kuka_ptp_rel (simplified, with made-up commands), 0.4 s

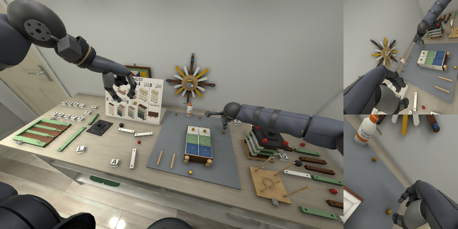R joints 91 31 -108 85 51 -65 63, 659 -183 77, 1 -25 -97, 100 3 0, 15, tips 15 26 124, 15 67 126, 6 44 74, -10 40 66, -21 39 60. L joints 149 72 -117 120 112 -71 14, 421 250 366, 0 0 -100, -82 58 0, 23, tips 15 -27 124, 24 -66 126, 7 -66 125, -10 -40 66, -21 -40 59. Torso joints 700. Base. Head 13 42. Camera 132 19 579, 73 17 -66, 22 -98 0

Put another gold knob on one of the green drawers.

R: PTP_REL {A1 -2.22, A2 0.14, A3 -0.37, A4 -1.13, A5 -1.97, A6 1.70, A7 0.63}
L: PTP_REL {A1 -0.04, A2 -0.10, A3 -0.01, A4 -0.04, A5 0.00, A6 0.05, A7 0.02}
L: GRIP(23.1)
